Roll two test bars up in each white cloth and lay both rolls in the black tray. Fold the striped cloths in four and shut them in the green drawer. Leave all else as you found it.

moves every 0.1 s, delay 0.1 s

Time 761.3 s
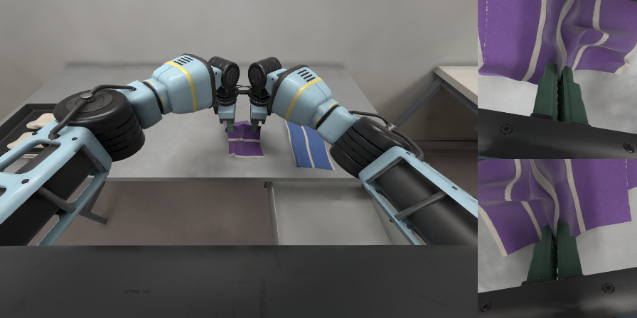C555 R515614364493600500504500600004e563564301 L493615365507600500496501400003e443551303 E500555

R500471493 L500470493e489481501
R500473491 L499473491499499500500
R500474489500499500500 L499475488
R500477485500498500500 L500477484
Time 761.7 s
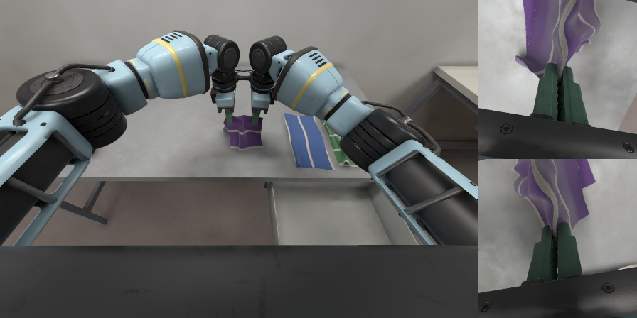C555 R514601361493600500504500600004e566560302 L493602362507600500496500400003e438543304 E500555

R500479482e514494500 L500478481500499500500
R500482482499499500500e514491501 L499482481500498500500
R500486485499499500500e512489501 L499486483
R500491489499499500500e509491500 L500491488
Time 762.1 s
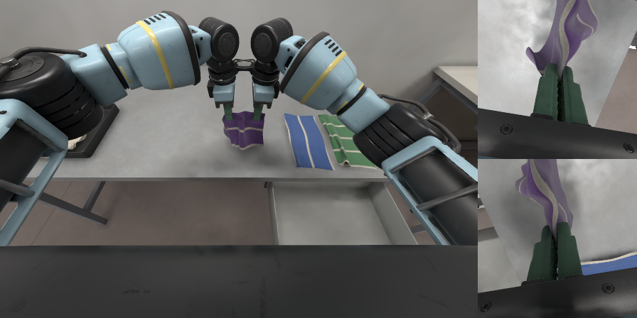C555 R514591354493600501502499600004e572557302 L493592354507600501498501400003e430538304 E500555

R500494493e506493500 L500494493
R501498497
hold
L500500500500499500500
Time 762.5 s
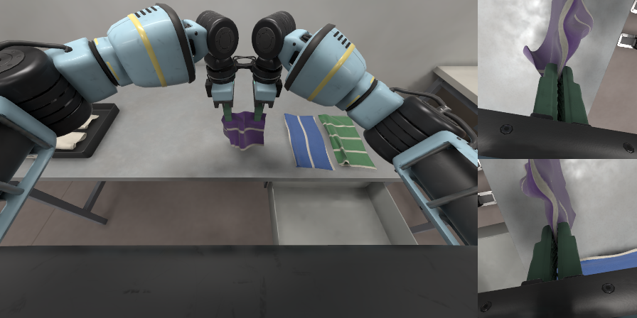C555 R515589351493600500501500600004e575555302 L493590351507600500498500400003e428536303 E500555

L500500500
hold
hold
hold
